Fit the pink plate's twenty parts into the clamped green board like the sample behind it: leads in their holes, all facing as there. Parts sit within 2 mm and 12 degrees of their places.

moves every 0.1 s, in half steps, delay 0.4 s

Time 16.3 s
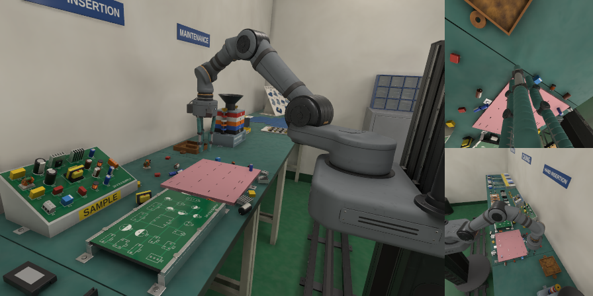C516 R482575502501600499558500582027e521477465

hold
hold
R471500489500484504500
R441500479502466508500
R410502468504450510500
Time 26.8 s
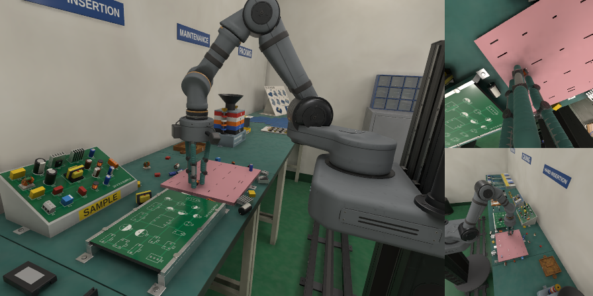C516 R482581431501600500513500599027e521463429

hold
hold
hold
hold
hold
hold
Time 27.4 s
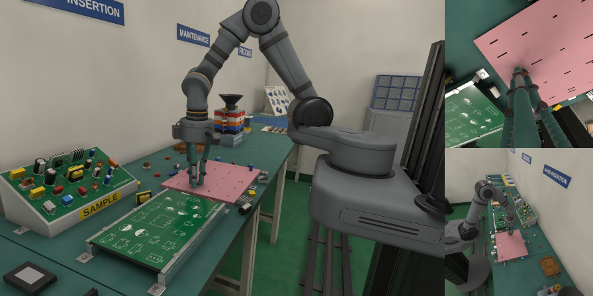C516 R482581431501600500513500599018e521463429

R500492500
R500484500
R502468496498498498500
R505456486498492494500
R514462459491474484500
R523478433485456477500
R526492421481448473500
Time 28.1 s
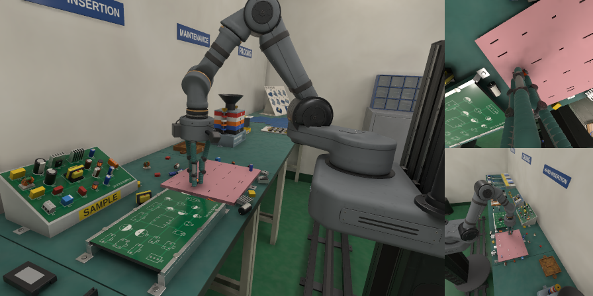C516 R482580431501600500513500599017e522462429

R528498419479448473500
R530500418475450473500
R530500418471450475500
R528500421467450478500
R528500421465452480500
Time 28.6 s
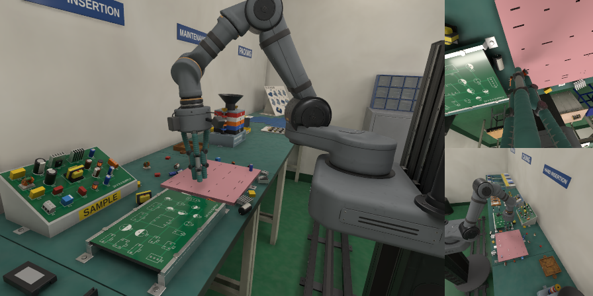C516 R486572418517598493486510598017e520462425

R528498421463454480500
R526498421461456482500
R526500421457458482500
R524502425457462484500
R513514445465470488500
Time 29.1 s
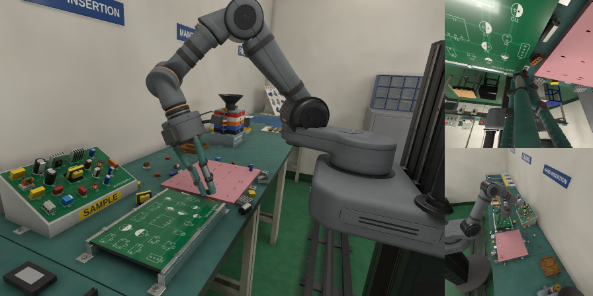C516 R495571396545588482449541576017e507469416

R502526468476482493500
R497520486486492497500
hold
R500500500
hold
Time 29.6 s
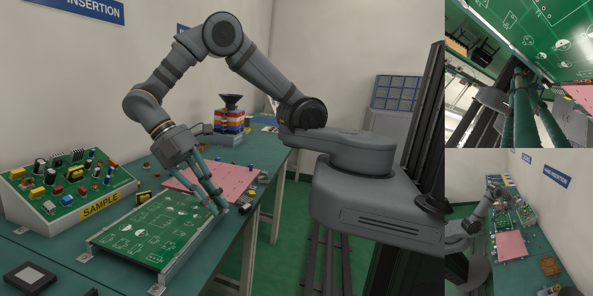C516 R501572377566570474438571533017e495480406

hold
hold
R492502504500500498500
R486502507
R486500505504500508500
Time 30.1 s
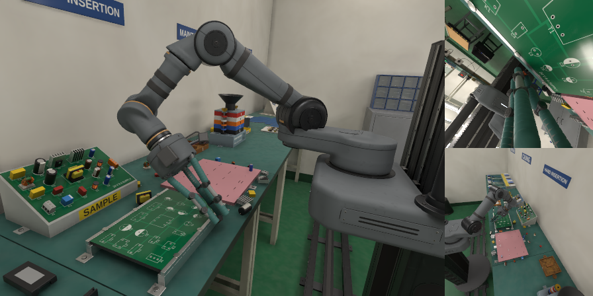C516 R501575375568568472438574527017e492484405

R492498502509500520500
R496496502513500529507
R496496502514500533500
R496498502516500535500
R496500502516500537500
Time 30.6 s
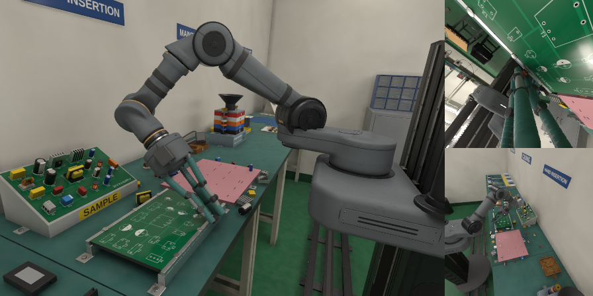C516 R499575376566570474435571528017e492484405

R496500502518500539500
R498502502518500539500
R498502502520500541500
R500502500518500539500
R500502498509498526500
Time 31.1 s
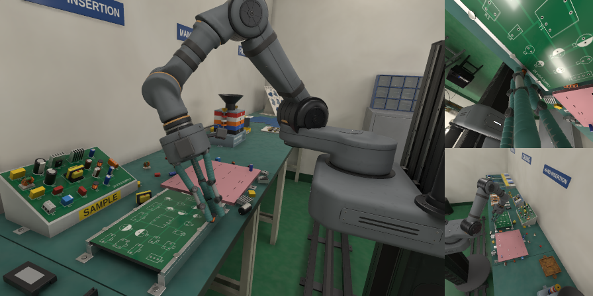C516 R498575376539591485416542536017e508469404

R498500500
hold
hold
hold
R502498500
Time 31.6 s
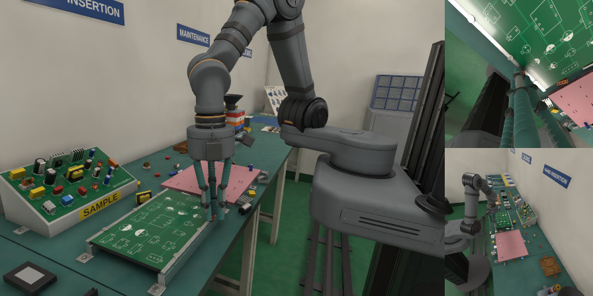C516 R498575376508600497408509539017e526459402

R502494498502500500500
R496484496502504500500
R480478493500510500500
R453482488500518500500
R435492483502524500500
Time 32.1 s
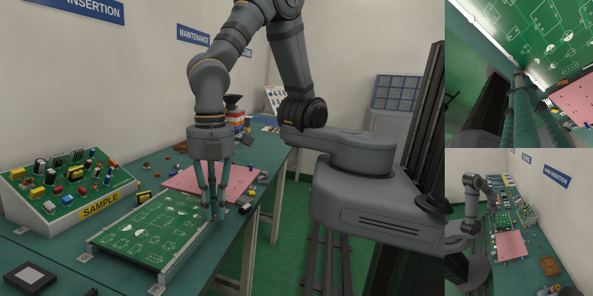C516 R498575376509600497408509539017e526459402

R445508485502520502500
R468520492500510502500
R488516499498504502500
hold
R500500500
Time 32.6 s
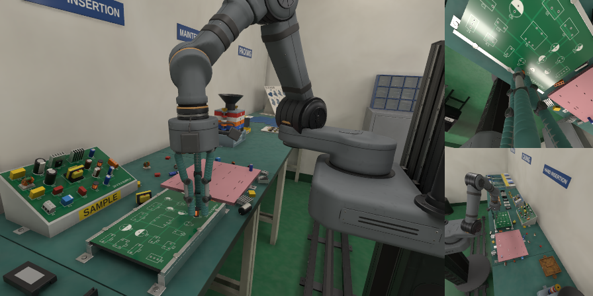C516 R488571373509600497415509552017e522460400

hold
hold
hold
hold
R500502500
R500504500
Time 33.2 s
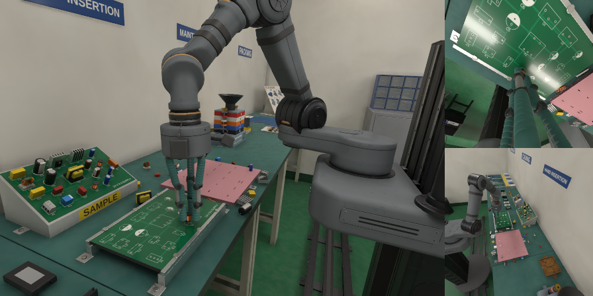C516 R485574372508600496416508554017e519462398

R500506500
R500506500
R500504500
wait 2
R500504500
R500506500500500500510
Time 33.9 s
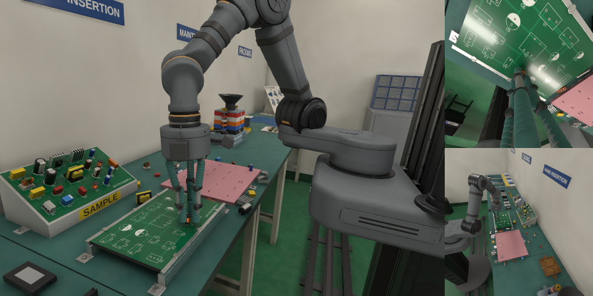C516 R485575372508600496416508554017e518463398

R500504500500500500506
hold
hold
R500498500
R500490500
R500482502500502500524
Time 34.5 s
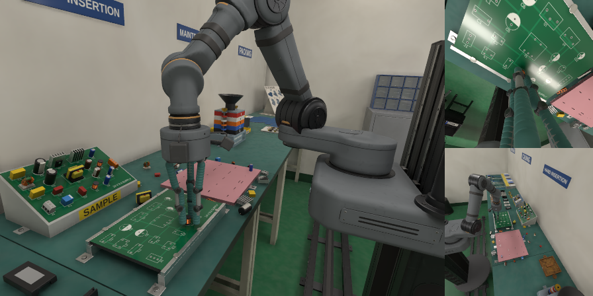C516 R485576372508600496416508554021e518463398

R503480512502506498500
R503482528506514498500
R507490556512528495500
R512498580516540493500
R513502594520548495500e504502534
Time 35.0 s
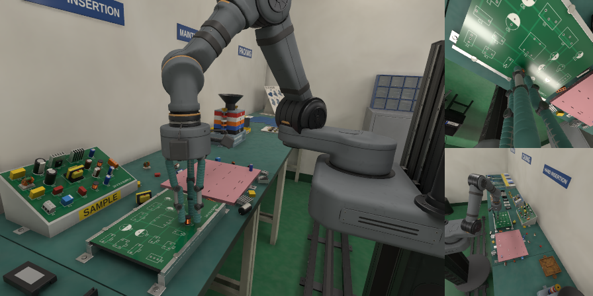C516 R485574372508600496417508555024e519462399

R513504599522550495500
R513504599522548497500
R513504594522546497500
R510502574520538499500
R509502554514526499500
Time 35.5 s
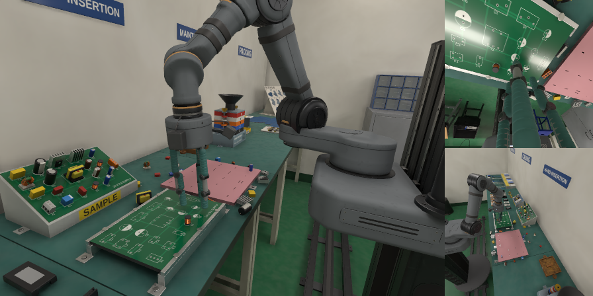C516 R487572389511599505436503577047e520461405

R505502528508514500500
R500500510
hold
hold
R512508495500494500500
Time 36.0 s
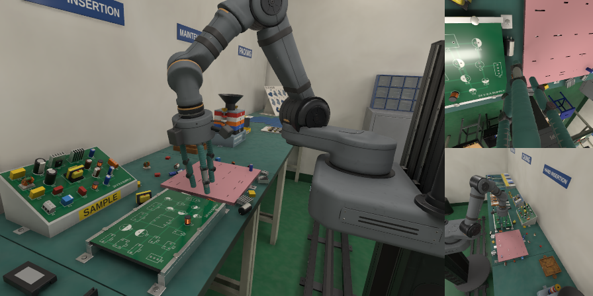C516 R490572411517597516469489595047e520461412

R524518493500490500500
R532524490500486500500
R530530493500486500500
R520532497
R510528504500498500500
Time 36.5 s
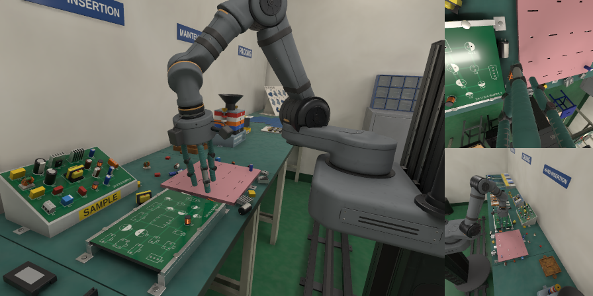C516 R491573412517597518470488595047e520461412

R504518504
R502510502
hold
hold
R500500500500500500486
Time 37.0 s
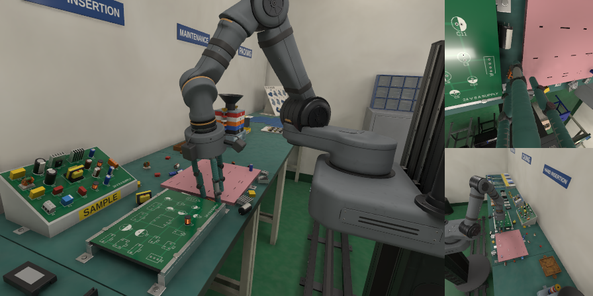C516 R497581411516597520462487592047e519463410

hold
hold
hold
hold
hold
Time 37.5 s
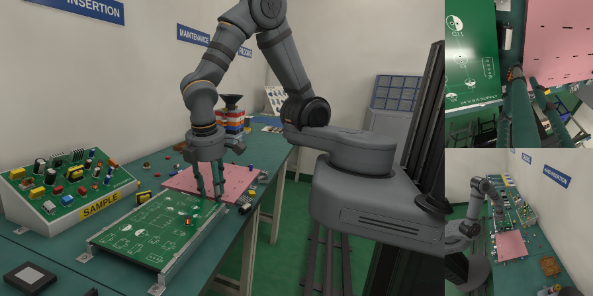C516 R497582411516597520462488592045e519463410

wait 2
R500492500
R500486502
R502478506500506500500
R509474512500514500500
R519478529500530500500
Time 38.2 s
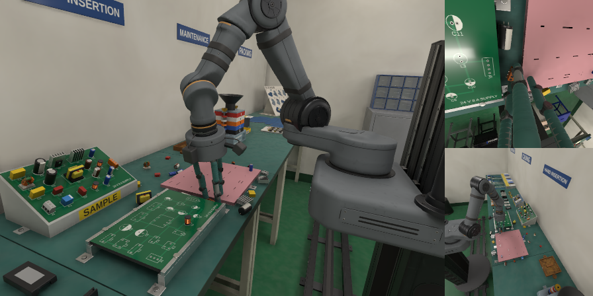C516 R497582411516597520462488592036e519463410

R528486547500544500500
R533494554500552500500
R533500552502552498500
R524510537502540498500
R513518521502524498500
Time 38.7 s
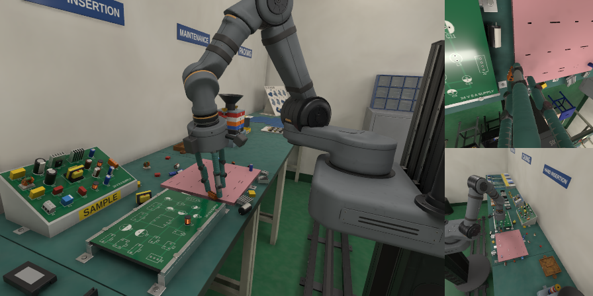C516 R499576414517597518473487595036e523460414

R504516510
R502508504500502500500
hold
R500502500
hold
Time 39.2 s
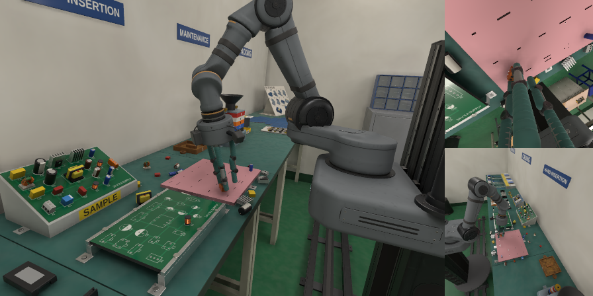C516 R506578426524597510511487598036e525460423

hold
R500500500500500500510
R500500500500500500505
hold
hold
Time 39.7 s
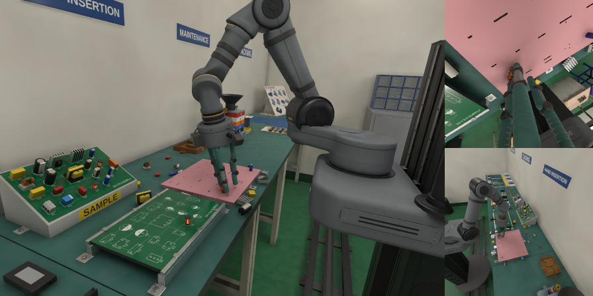C516 R506579426524597510512487598036e524461423

R500498500
R500492500
R500484500500498500500
R500482498494480500500
R500482498490460500505
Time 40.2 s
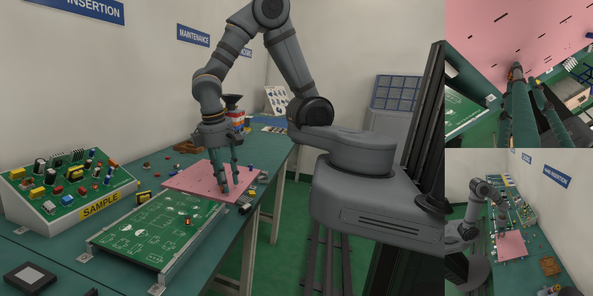C516 R506579426524597510512487598041e524461423

R502488498486446503500
R502492498484438503500
R500494498484432503500
R500496498484432503500
R502496498486432503500
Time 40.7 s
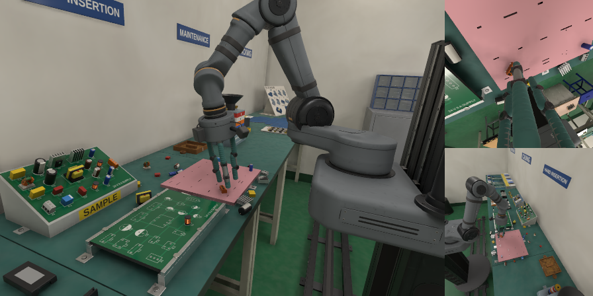C516 R506575426522597509492492599044e528459424

R500496498488432503500
R502498498488432505500
R500498498488434505500
R500496498490434504500
R502498498492432504500
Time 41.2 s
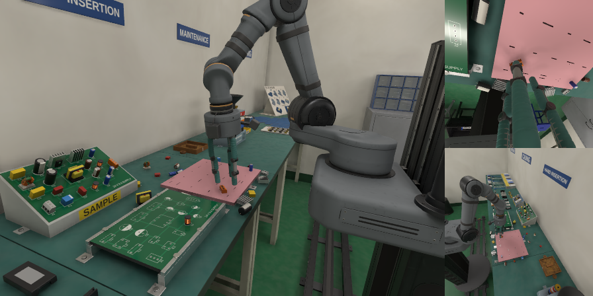C516 R507573425514599506435504576046e535456425

R502498498492432506500
R500496498492432506500
R500498498494432506500
R500498498496436506500
R500498498498460504500
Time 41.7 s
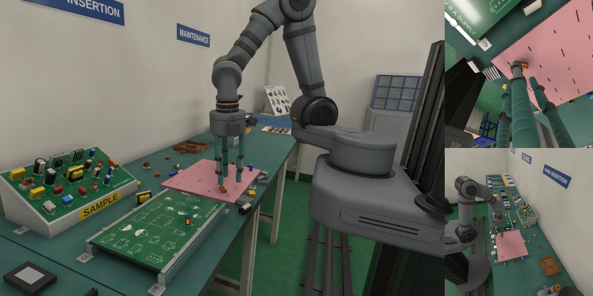C516 R507573425507600503402506521046e540455427

hold
R500500500500498500500
hold
hold
R504516508
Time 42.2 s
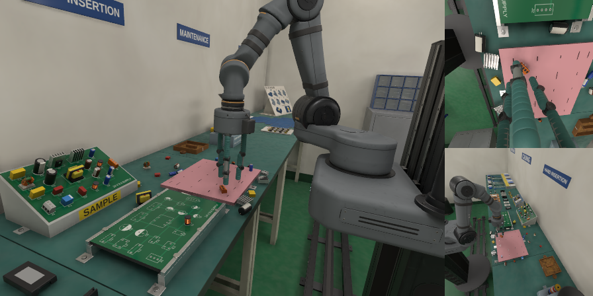C516 R507572424501600501404501471046e545454428

R507530514500502500500e486512509
R507536512e482518509
R504534506e482516505
R500524502
R498510500
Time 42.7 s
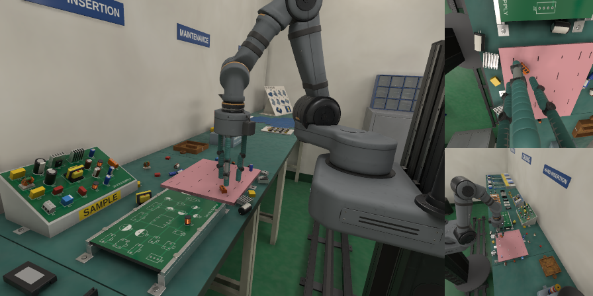C516 R508575425501600501404501471046e544454429

R500502500
hold
hold
R500500500500500500487
hold
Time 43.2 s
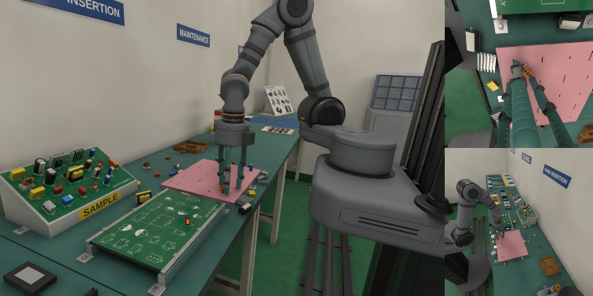C516 R508581426501600501404501472046e540458430

hold
hold
hold
hold
hold
hold
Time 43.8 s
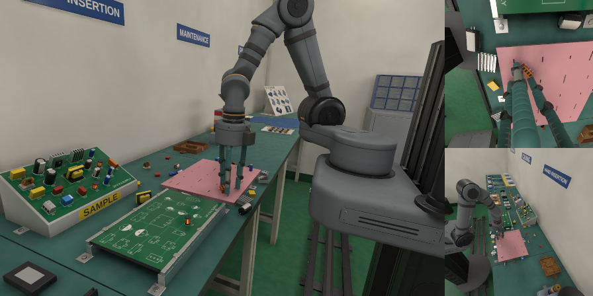C516 R508581426501600501404501472037e540458430

R500494500
R500484500
R500468496
R497456488498504494500
R494460458493516482500
R491474428488526469500
R488490412488532461500
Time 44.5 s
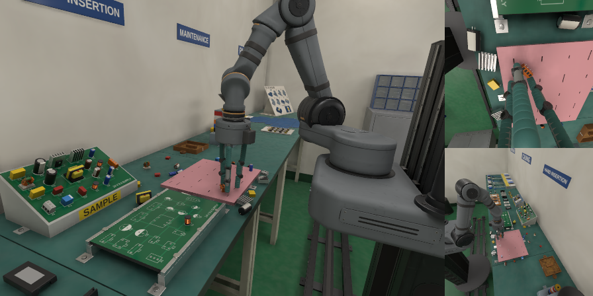C516 R508579426501600501404501472036e542457430

R490498408490534458500
R492500408492532458500
R490500410494532458500
R490500410498532456500
R490498412500530456500
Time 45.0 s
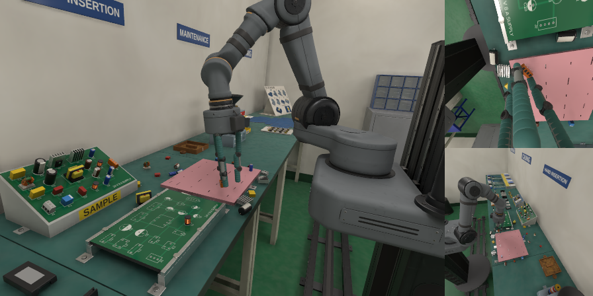C516 R507571413520598493403519488036e535458426

R490498412500526456500
R488502416500524458500
R485516439502520468500
R482526467501512480500
R485518489500506492500
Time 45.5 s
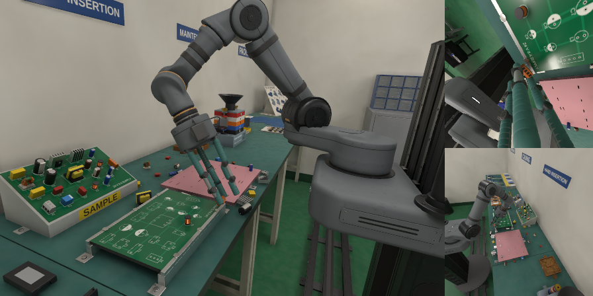C516 R504570389553582480419556515036e508470414

R488506501500502500500
R492500504505500512500
R494498504509500522500
R494496502511500529500
R494496504514500533500
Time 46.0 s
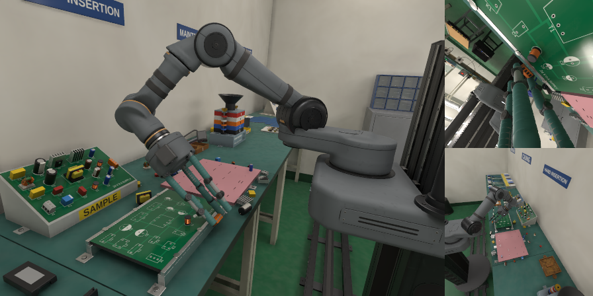C516 R500574375570566472439575527036e492485406

R494500504516500537507
R494500504518500539500
R496502504518500541500
R496504504518500541500
R496504504520498543500
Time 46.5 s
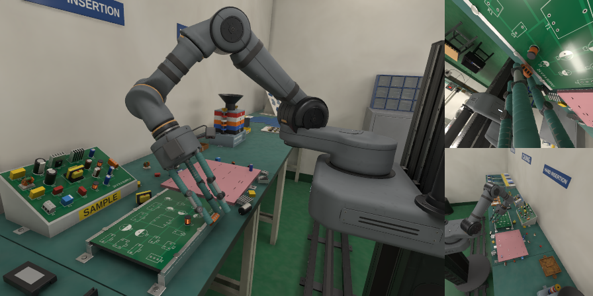C516 R499573375555580478426559532036e501475405

R496504502518498541500
R498502500509500526500
R496500502502500510500
R496500502
hold
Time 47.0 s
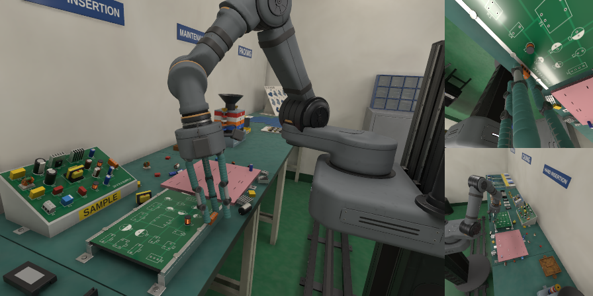C516 R500574376521598493410522539036e521462403

hold
R500498500
R504492500500502502500
R498484506500516502500
R491478516498532502500
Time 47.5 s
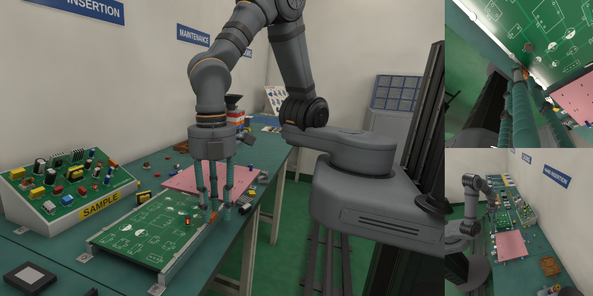C516 R500575376510599497409510539036e527460402

R479484527496550502500
R476492535496564502500
R474494537496568502500
R474496537494568502500
R474496537492568500500
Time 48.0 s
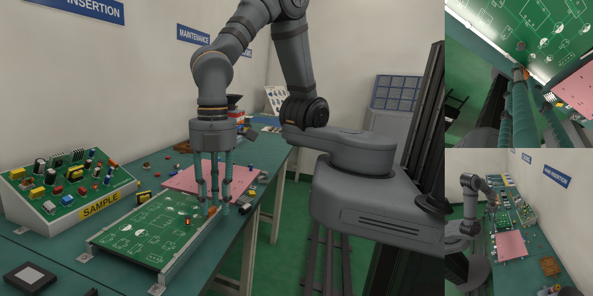C516 R498571378507600495416509554036e529458405

R474496537492568500500
R472496535492568498500e508504532
R474498537490568496500
R476500537488566497500
R474502535490564496500
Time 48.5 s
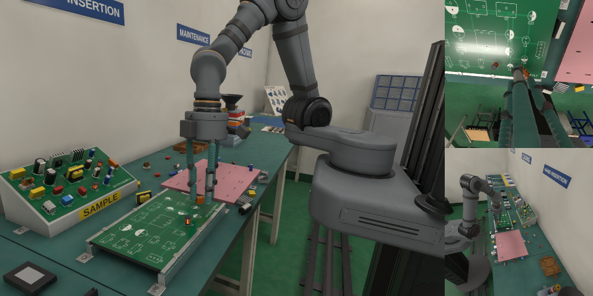C516 R491570388501599487465512593036e531457414

R479514529492554496500
R485522521494538496500
R492516510496518498500
hold
hold
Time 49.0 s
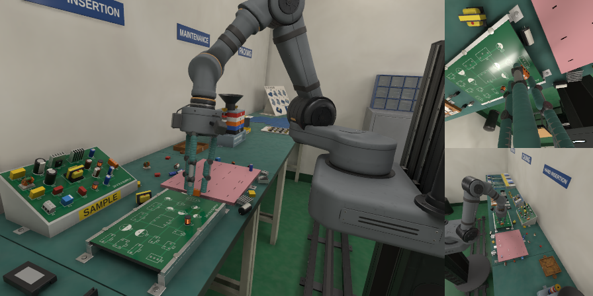C516 R484570397494598480527521594036e532458421

R500500500
R500502500500500500500
hold
R500502500
R500504502
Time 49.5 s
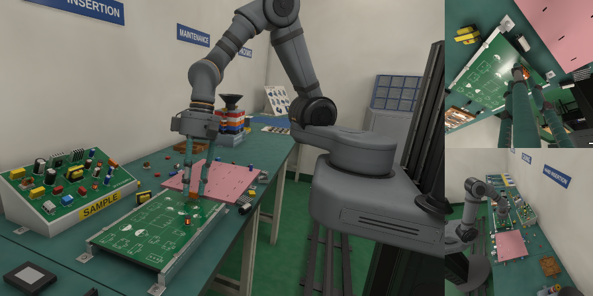C516 R482573399492597478538523589036e530459423

R500504502
R500504500
R500506500
hold
R500502500
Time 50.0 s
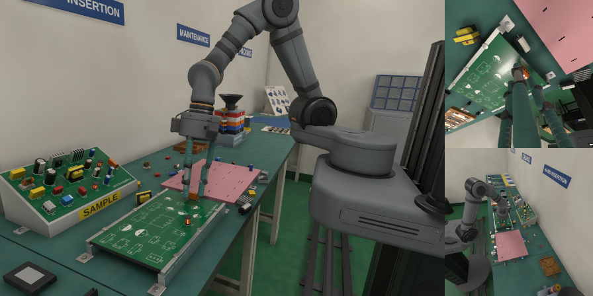C516 R482573399492597478539523589036e529460423

hold
hold
R500502500
R500504500500500500510
R500504500500500500506
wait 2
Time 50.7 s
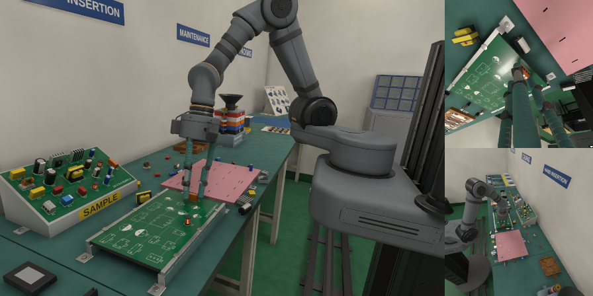C516 R482574399492597478538523589036e529460423

R500498500
R500492500
R500486502500500500510
R496482510494500502500
R491482522488500505500
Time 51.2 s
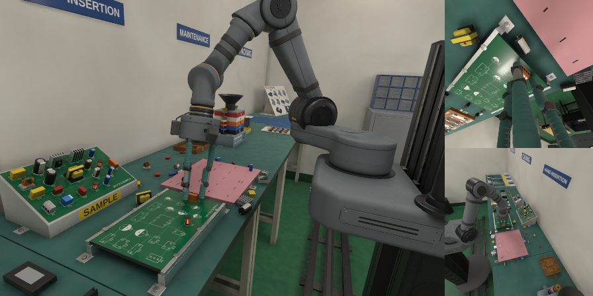C516 R482575399492597478538523589042e528460423

R484492545480500509500
R479502561475500513500
R481506559475500513500
R484504545481500511500
R491502522490500506500
